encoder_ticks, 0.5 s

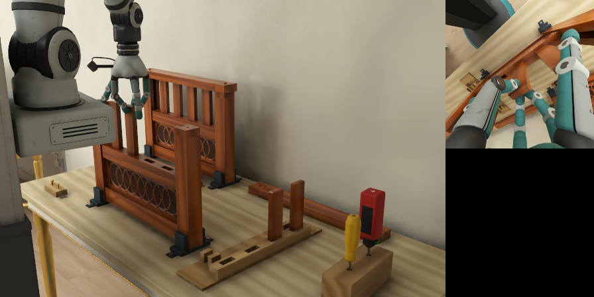R joints -36 2 139 1 40 27, 326 201 336, -2 0 -100, 99 15 -2, 10, tips 0 -12 146, 100 -32 140, 7 11 146, -7 11 145, -89 -29 145. Torso joints 756. Base. Camera -218 -1112 650, 52 80 -30, 84 -55 -1
1636,2066,3629,2064,2505,2352,10,0,-12,146,100,-32,140,7,11,146,-7,11,145,-89,-29,145,756,0,0,2048

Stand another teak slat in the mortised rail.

1635,2068,3629,2064,2503,2354,11,0,-13,146,100,-32,140,8,11,146,-7,12,145,-89,-29,145,756,0,0,2048
